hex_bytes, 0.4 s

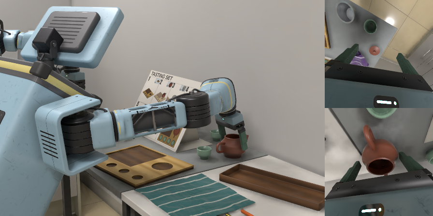R 262 526 1594, 24 96 12, -49 1 87, 110. L -360 413 1787, 0 100 0, -71 0 70, 110. Base. Camera 579, 0 24 97, 100 0 0

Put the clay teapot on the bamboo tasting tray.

8408008F5800800800000800800800800800800000800800800
